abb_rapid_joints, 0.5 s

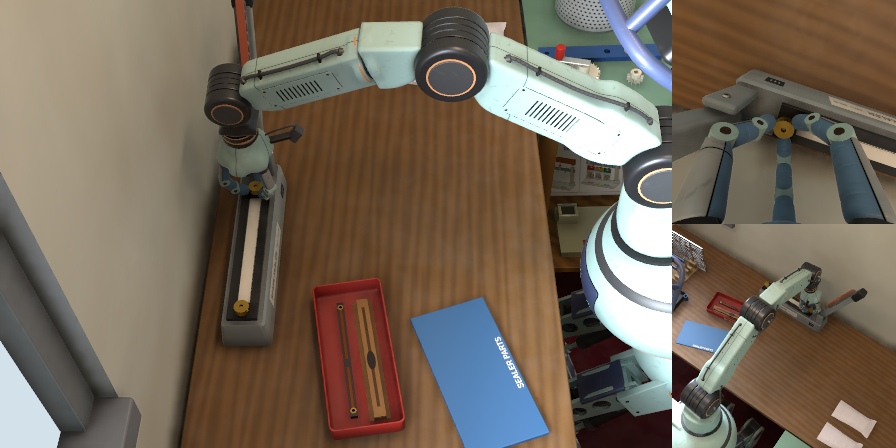R joints 2 42 58 -9 68 -78, 621 -54 89, 1 -14 -99, 18 97 -14, 22, tips 0 -20 147, 17 10 147, -16 9 147. Torso joints 165. Base. Camera 287 1017 1317, 12 -62 -77, -99 -9 -8
MoveAbsJ [1.6,41.7,58.5,-8.5,68.1,-78.1], vmax, fine, tool0;
g_MoveTo 22.2;
Set_thumb [0.0,-19.6,146.9];
Set_index [16.6,9.8,147.2];
Set_middle [-16.0,9.2,147.2];
Set_torso [164.9];
Set_base [0.0,0.0,0.0];

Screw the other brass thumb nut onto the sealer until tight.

MoveAbsJ [1.7,41.9,58.2,-8.1,68.5,-42.0], vmax, fine, tool0;
g_MoveTo 4.4;
Set_thumb [0.0,-9.7,142.0];
Set_index [4.7,2.6,140.9];
Set_middle [-3.8,1.2,140.2];
